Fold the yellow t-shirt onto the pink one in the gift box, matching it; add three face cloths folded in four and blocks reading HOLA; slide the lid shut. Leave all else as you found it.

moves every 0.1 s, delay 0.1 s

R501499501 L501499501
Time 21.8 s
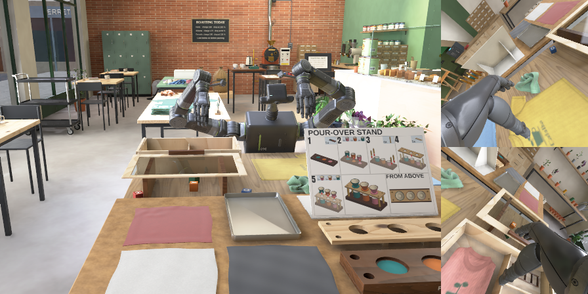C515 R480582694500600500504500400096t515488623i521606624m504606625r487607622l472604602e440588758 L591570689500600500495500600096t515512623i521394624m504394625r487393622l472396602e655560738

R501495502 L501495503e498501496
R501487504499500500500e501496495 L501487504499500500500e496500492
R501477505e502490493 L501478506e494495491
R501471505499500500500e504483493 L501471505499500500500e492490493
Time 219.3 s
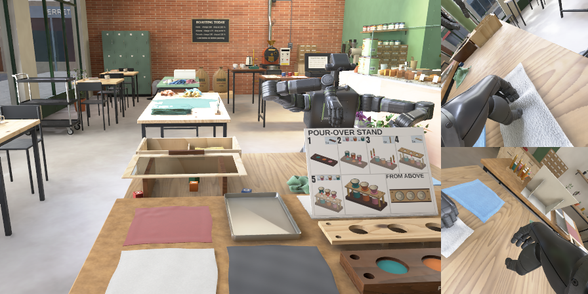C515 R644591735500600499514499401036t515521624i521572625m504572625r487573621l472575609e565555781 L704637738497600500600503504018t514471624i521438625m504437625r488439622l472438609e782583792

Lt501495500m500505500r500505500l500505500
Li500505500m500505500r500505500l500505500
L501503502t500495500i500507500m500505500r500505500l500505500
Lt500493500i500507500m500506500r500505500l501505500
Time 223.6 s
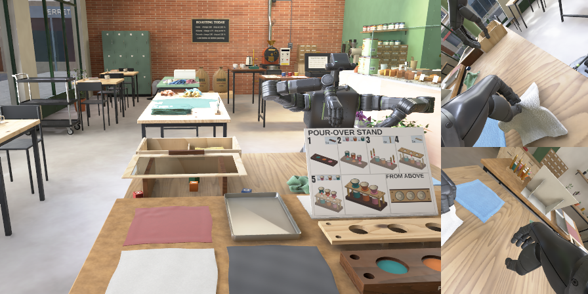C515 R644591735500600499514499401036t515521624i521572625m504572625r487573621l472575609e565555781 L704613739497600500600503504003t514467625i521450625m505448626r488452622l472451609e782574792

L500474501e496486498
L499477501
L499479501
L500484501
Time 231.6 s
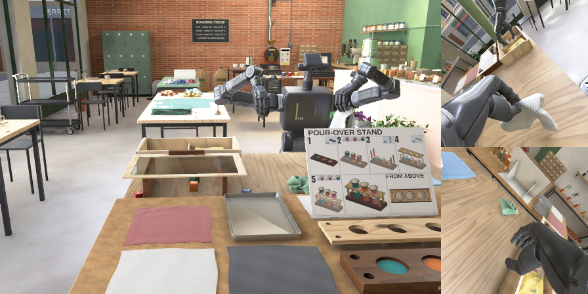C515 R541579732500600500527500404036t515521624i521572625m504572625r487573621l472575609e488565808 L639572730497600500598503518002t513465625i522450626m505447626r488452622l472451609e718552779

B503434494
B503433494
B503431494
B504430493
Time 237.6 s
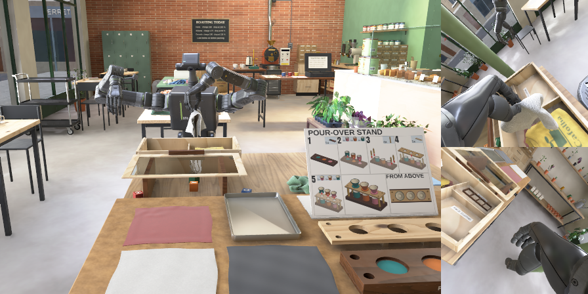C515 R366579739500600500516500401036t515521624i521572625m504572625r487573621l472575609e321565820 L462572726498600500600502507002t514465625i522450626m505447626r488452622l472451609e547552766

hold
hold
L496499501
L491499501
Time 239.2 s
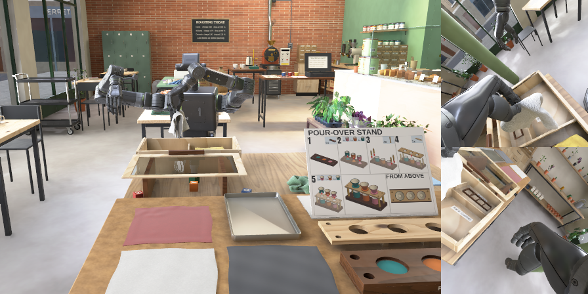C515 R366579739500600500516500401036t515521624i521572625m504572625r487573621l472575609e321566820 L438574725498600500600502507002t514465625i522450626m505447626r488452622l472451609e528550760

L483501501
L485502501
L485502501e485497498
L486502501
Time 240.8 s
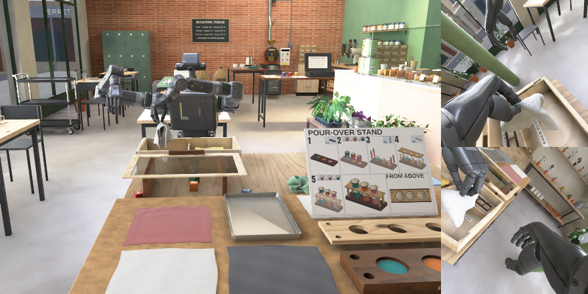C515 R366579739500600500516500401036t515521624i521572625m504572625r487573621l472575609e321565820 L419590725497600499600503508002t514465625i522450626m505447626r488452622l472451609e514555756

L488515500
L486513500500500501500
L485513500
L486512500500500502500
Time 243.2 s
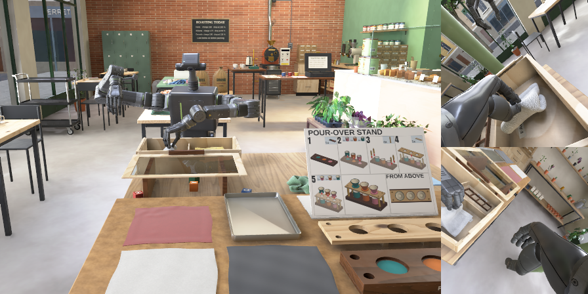C515 R366579739500600500516500401036t515521624i521572625m504572625r487573621l472575609e321565820 L434621726478598498597522508002t513465624i522449626m505447627r488452622l472451609e540578758

L516512502500500502500
L516512501500500502500
L514511502500500502500
L512510501500500502500
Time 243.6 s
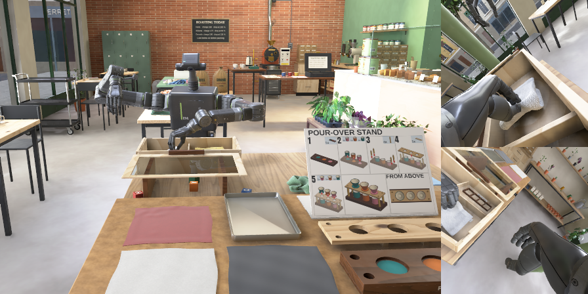C515 R366579739500600500516500401036t515521624i521572625m504572625r487573621l472575609e321565820 L440627727475597498597525508002t513465624i522449626m505447627r488452622l472451609e546582760

L510507501
L507505501
hold
L502500501
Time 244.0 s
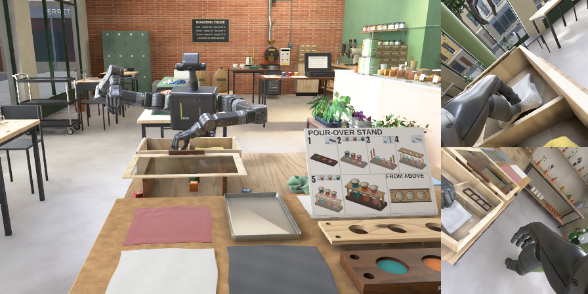C515 R366579739500600500516500401036t515521624i521572625m504572625r487573621l472575609e321565820 L443629727474597498596526508002t513465624i522449626m505447627r488452622l472451609e548585762

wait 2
L501499501
Lt507460479i497522489m500514493r500499500l500498500
Lt504477491i499508496m499503496r499492500l500494500
Lt502500499i499490501m500491499r500485500l499485501
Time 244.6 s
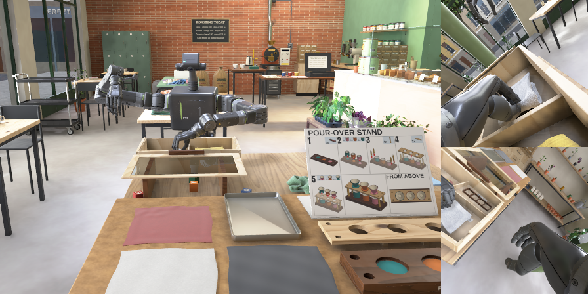C515 R366579739500600500516500401036t515521624i521572625m504572625r487573621l472575609e321565820 L443629727474597498596526508002t513465624i522449626m503447627r488452622l472450609e548585762

Lt502508500i499485500m501488498r500483500l499483501
Lt502511500i499482500m501488499l500489500
Lt501511500i500489498r500494500l501494499
Lt500504500i500497499m500497500l501497499
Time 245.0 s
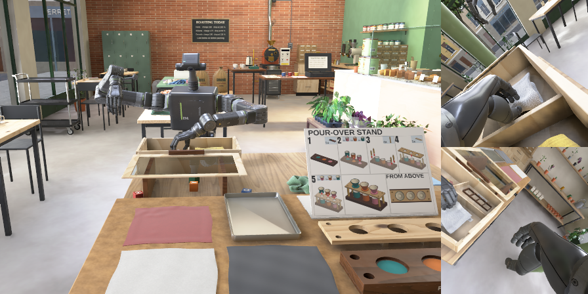C515 R366579739500600500516500401036t515521624i521572625m504572625r487573621l472575609e321565820 L443629727474597498596526508022t515470624i521433626m504434625r488435622l472434610e548585762

Lt500504500i500503499m500501500
Lt500503501
Ll500499500
hold
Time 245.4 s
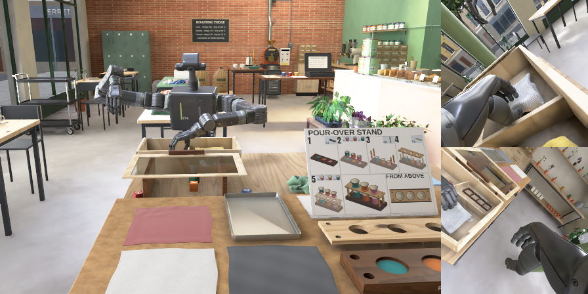C515 R366579739500600500516500401036t515521624i521572625m504572625r487573621l472575609e321565820 L443629727475597498596526508024t515472624i521434625m504434625r487434622l473431609e548584762

Lt500503501
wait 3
L502492501500500499500t500508500i500495501m500495501r500494500l500495500
L502484501500500497500e497485498
L501474501500500495500t500509499i500496500e494477497
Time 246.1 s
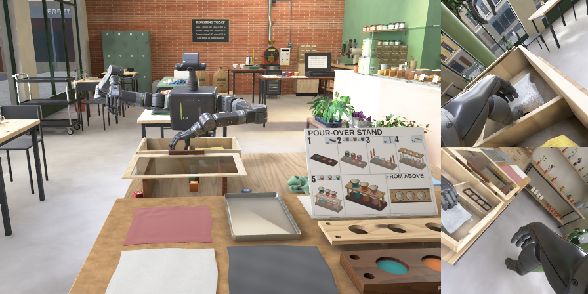C515 R366579739500600500516500401036t515521624i521572625m504572625r487573621l472575609e321565820 L443627727476597498597524508033t515478625i521430626m504430626r487429622l472428609e548582761

L501469501500500493500t500503500m500498500e492474497
L502463500501499493500t500498500e492472498
L503461498501498493500t500496500
L506460496501495494500
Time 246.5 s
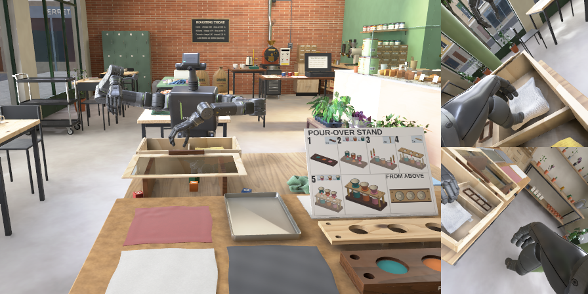C515 R366579739500600500516500401036t515521624i521572625m504572625r487573621l472575609e321565820 L444614727485599499598515509036t515480625i521429625m504429626r487428622l472426609e545571761

L507461495500493494500
L510461493500490495500
L512462492501488495500e497470506
L513465491501487496500
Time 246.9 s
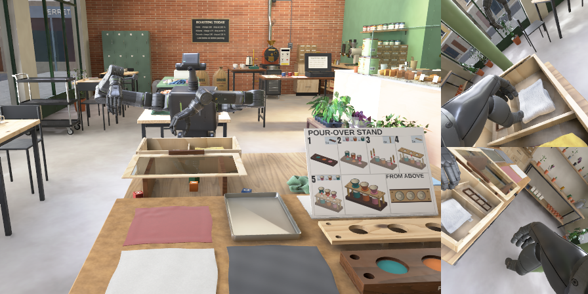C515 R366579739500600500516500401036t515521624i521572625m504572625r487573621l472575609e321565820 L448599724493600498597507522035t515478624i521429625m504428626r487428622l472426609e544561762

L512470491501487497500
L510477493500489498500
L508484495500492499500
L505491498
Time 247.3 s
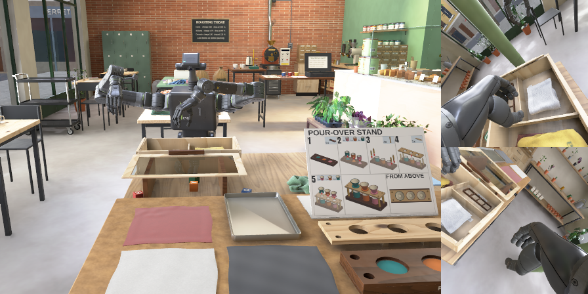C515 R366579739500600500516500401036t515521624i521572625m504572625r487573621l472575609e321565820 L452589721496600499593504537034t515478624i521429625m504428626r487428622l472426609e544554765

hold
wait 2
B500501500
B500505500
B499511501
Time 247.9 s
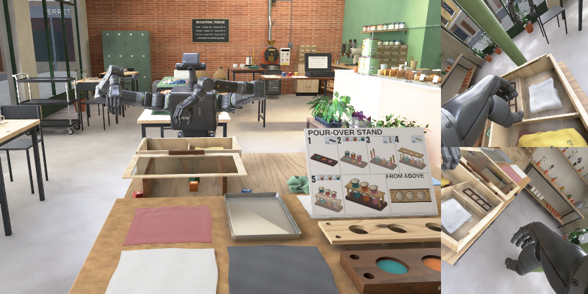C515 R366579739500600500516500401036t515521624i521572625m504572625r487573621l472575609e322565820 L452589720496600499593504537034t515478624i521429625m504428626r487428622l472426609e545554765

B499517502
B499523502
B499529502
L501499500 B498535503
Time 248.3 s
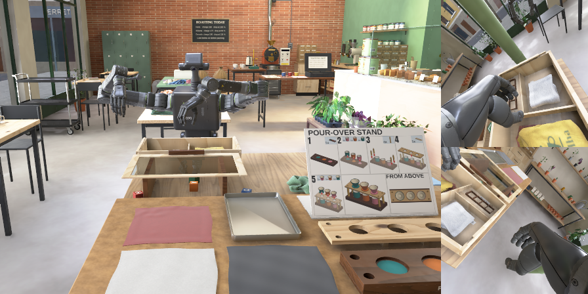C515 R374579738500600500517500401036t515521624i521572625m504572625r487573621l472575609e331565818 L460589720496600498593504537034t515478624i521429625m504428626r487428622l472426609e555554765

B498540504
B497545504
B497549504
B497553505
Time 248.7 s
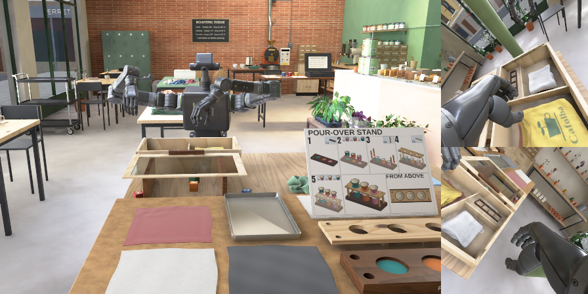C515 R395579736500600500518500402036t515521624i521572625m504572625r487573621l472575609e349565817 L481589719496600499592504538034t515478624i521429625m504428626r487428622l472426609e573554766

B497558505
B496562505
B496565505
B496568506
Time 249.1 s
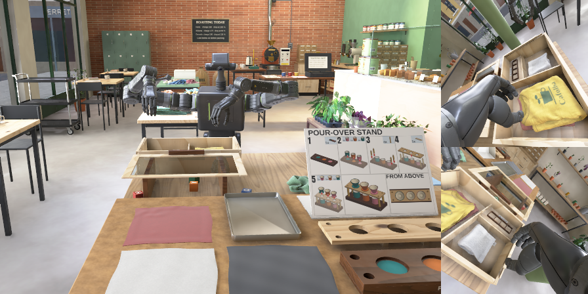C515 R422579735500600500519500402036t515521624i521572625m504572625r487573621l472575609e375565814 L509589719496600498592504540034t515478624i521429625m504428626r487428622l472426609e600554767

B496571507
B496573507
B496576507
B496577506
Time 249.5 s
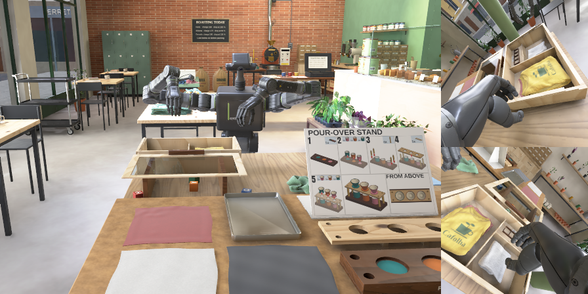C515 R450579733500600500521500402036t515521624i521572625m504572625r487573621l472575609e406565812 L537589719497600498591504541034t515478624i521429625m504428626r487428622l472426609e631554768

B495578507
B495578507
B495579507
B496578506
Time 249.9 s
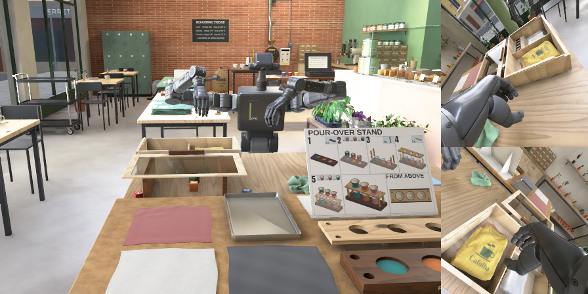C515 R485579733500600500523500403036t515521624i521572625m504572625r487573621l472575609e439565810 L572589720496600498590504543034t515478624i521429625m504428626r487428622l472426609e665554771

B496577507
B496575507
B496574507
B496572506
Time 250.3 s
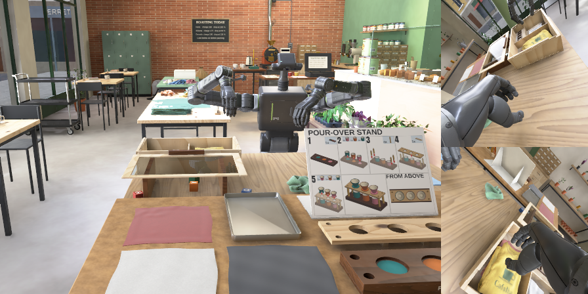C515 R519579732500600500525500403036t515521624i521572625m504572625r487573621l472575609e471565809 L606589721497600498589504545034t515478624i521429625m504428626r487428622l472426609e698554774

B496568506
B496566505
B496562505
B497558505
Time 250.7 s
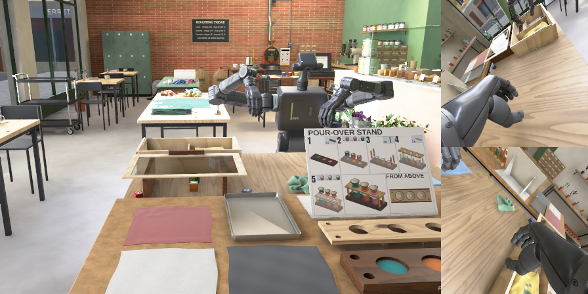C515 R553579733500600500526500404036t515521624i521572625m504572625r487573621l472575609e499565809 L640589723496600498589504546034t515478624i521429625m504428626r487428622l472426609e727554777

B497553505
B498550504
B498544504
B498540504
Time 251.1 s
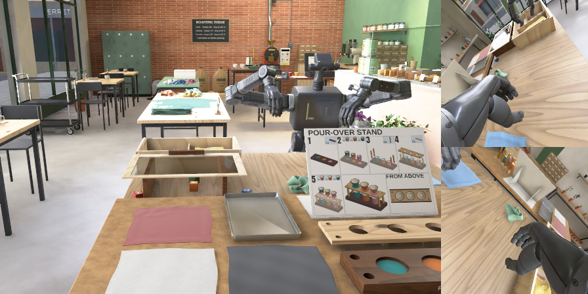C515 R575579733500600500528500404036t515521624i521572625m504572625r487573621l472575609e521565808 L662589725496600498588504547034t515478624i521429625m504428626r487428622l472426609e749554780

B498534503
B498529502
B498523502
B499517502
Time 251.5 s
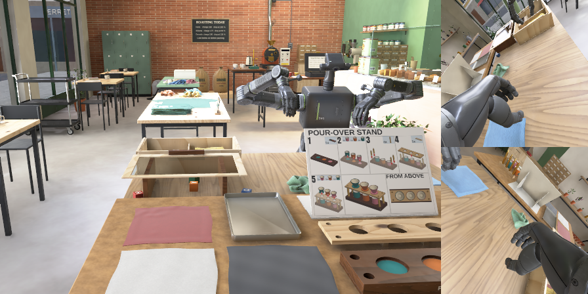C515 R589579734500600500528500404036t515521624i521572625m504572625r487573621l472575609e534565808 L676589726496600498588504548034t515478624i521429625m504428626r487428622l472426609e762554782

B500511501
hold
hold
hold
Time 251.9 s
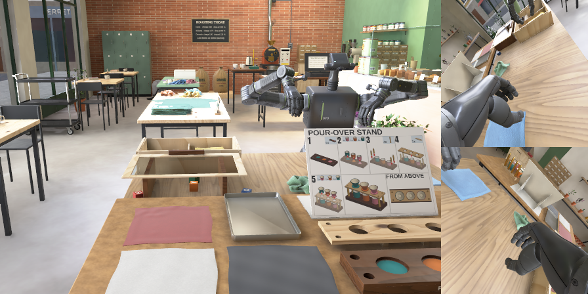C515 R592579733500600500529500404036t515521624i521572625m504572625r487573621l472575609e537565808 L679589726496600498588504548034t515478624i521429625m504428626r487428622l472426609e765554782

hold
hold
hold
hold
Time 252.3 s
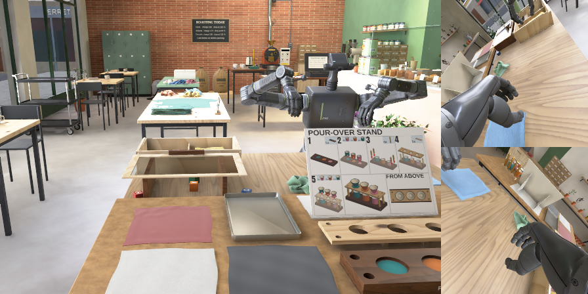C515 R591579734500600500529500404036t515521624i521572625m504572625r487573621l472575609e536565808 L679589726497600498588504548034t515478624i521429625m504428626r487428622l472426609e765554782

hold
R509499497 L507499499500498500500t500501500i500499500m500499500l500499500
R518500493499501500500 L514499497500496500500
R530501488499502500500 L524500493500493500500
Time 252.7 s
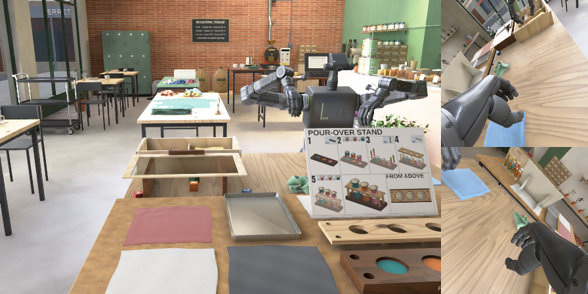C515 R593579733500600500529500404036t515521624i521572625m504572625r487573621l472575609e538564806 L680589726497600498587504550035t515478624i521429625m504428626r487428622l472426609e766554783

R536503484499502500500 L529500490500491500500
R541504481499502500500 L532501488500489500500
R543506479499502500500 L533501487500488500500e513501510
R544507478499503499500 L533503486500488500500e512500510
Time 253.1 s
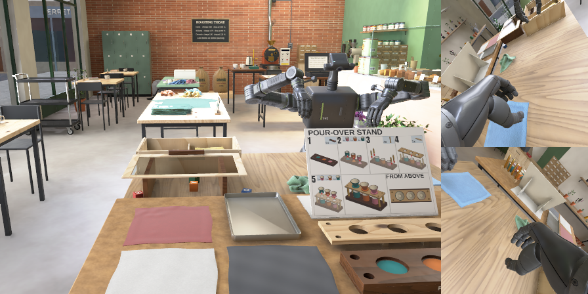C515 R609581725500600499525499403036t515521624i521572625m504572625r487573621l472575609e545561795 L692590721497600498578504562036t515479624i521428625m504428626r487428622l472425609e771555787

R544508478e528490470 L533503485500488499500
R544509478498502500500 L531503485500488499500
R543509478498502500500 L529504485500488500500
R542511478499502500500 L527506484500487500500
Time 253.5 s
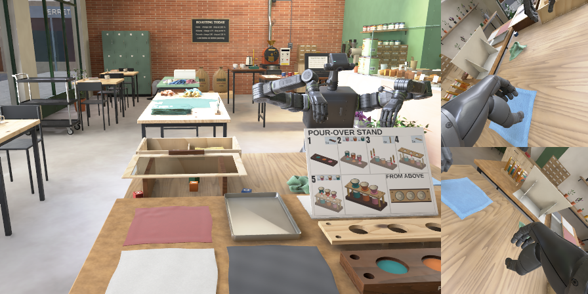C515 R624584717500600498523498403036t515521624i521572625m504572625r487573621l472575609e557558783 L704591715498600498569503573036t515479624i521428625m504428626r487428622l472425609e775555790

R541510477499502500500 L526506482500487500500
R541512477 L525505482500487499500
R540512477499501499500 L524505482500487500500
R539512477499501499500 L522506482500487500500
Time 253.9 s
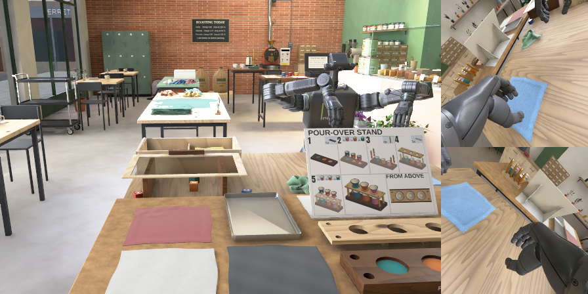C515 R641589707500600497521497402036t515521624i521572625m504572625r487573621l472575609e571558773 L714594708498600498555503584036t515479624i521428625m504428626r487428622l472425609e776556790

R539513476 L521508481500487500500
R539515476499501500500 L519510481500487499500
R538517475 L518511480499486499500e493500493
R537518475499501500500 L517513478499486499500e493500494
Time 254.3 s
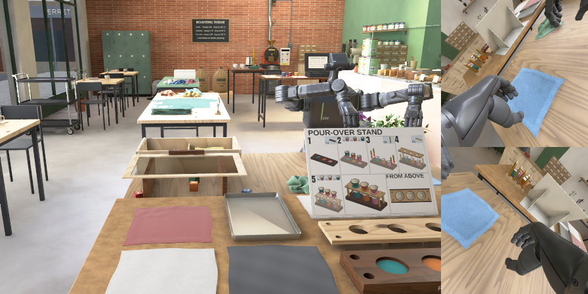C515 R659596696500600497520497402036t515521624i521572625m504572625r487573621l472575609e588560766 L723598699499600498537502593036t515479624i521428625m504428626r487428622l472425609e775557789

R536519475 L517515478499486500500
R535520475 L515517477500486500500
R534522476500501500500 L514519477500486500500
R531522478 L512517478500487500500
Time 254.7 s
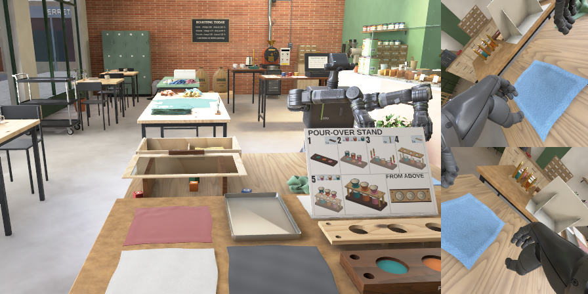C515 R673604686500600497519497402036t515521624i521572625m504572625r487573621l472575609e606565762 L730605690499600498518502598036t515479624i521428625m504428626r487428622l472425609e771559785

R527520480 L510516481499489500500
R519514485 L507511485499491499500
R512509490 L504508491499494499500
R506503495 L501503496
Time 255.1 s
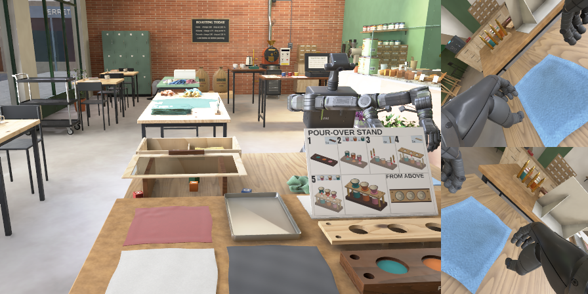C515 R682611679500600497518497402036t515521624i521572625m504572625r487573621l472575609e621569762 L734611683500600497506503600036t515479624i521428625m504428626r487428622l472425609e767561781

L499500499500499500500
R499499501
hold
L499499502
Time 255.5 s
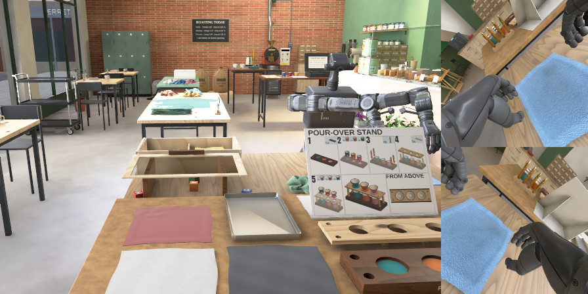C515 R683611679500600497518497402036t515521624i521572625m504572625r487573621l472575609e623570762 L734611682500600497505503600036t515479624i521428625m504428626r487428622l472425609e767561781

hold
hold
R497498502
hold
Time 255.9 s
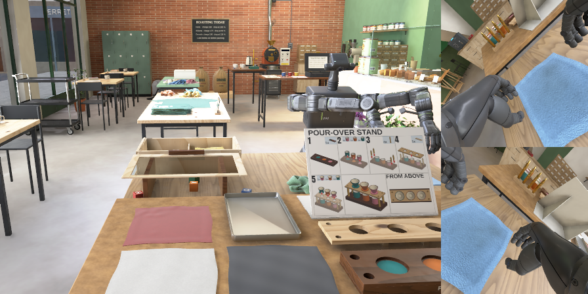C515 R683611679500600497518497402036t515521624i521572625m504572625r487573621l472575609e623570762 L734611682500600497505503600036t515479624i521428625m504428626r487428622l472425609e767562781

hold
hold
R499504499 L500504499500499500500
R500510497 L500509497
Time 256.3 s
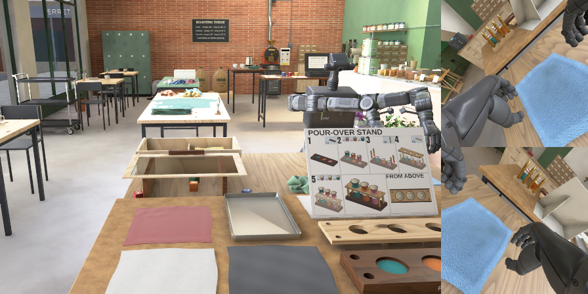C515 R682612678500600497518497402036t515521624i521572625m504572625r487573621l472575609e622570762 L734612682500600497504503600036t515479624i521428625m504428626r487428622l472425609e767562781

R501517494 L501517494e493508493
R502521492499500499500 L501520492500499500500e492509493
R502525492 L501525493
R501528494 L501527494
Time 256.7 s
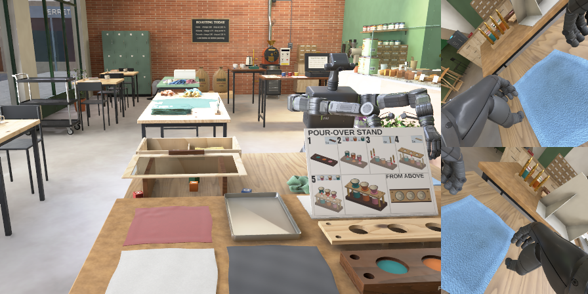C515 R683621675501600496518496402036t515521624i521572625m504572625r487573621l472575609e627575762 L735621679499600498503502600036t515479624i521428625m504428626r487428622l472425609e765565778

R500528496 L501528496499499499500
R500528498 L500528498
R499526500 L499526500
R498523500 L499522500
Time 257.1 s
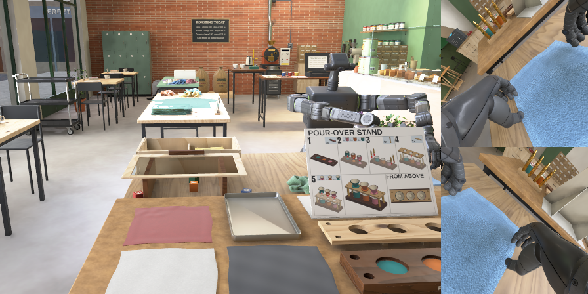C515 R684631673501600496518496402036t515521624i521572625m504572625r487573621l472575609e630581762 L735631678500600497502503600036t515479624i521428625m504428626r487428622l472425609e764571777

R498517501 L499517500
R499512502 L498512501
R499506502 L499506501
R499501502
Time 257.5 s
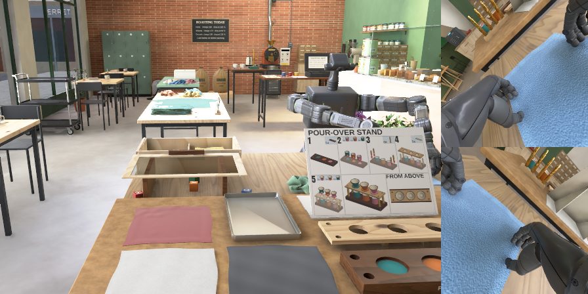C515 R684637673501600496518496402036t515521624i521572625m504572625r487573621l472575609e631584763 L735637677500600497502503600036t515479624i521428625m504428626r487428622l472425609e763574776

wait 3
Lt500499500
hold
R498499503 L498498501e496498498
Rt500500501 L497498501
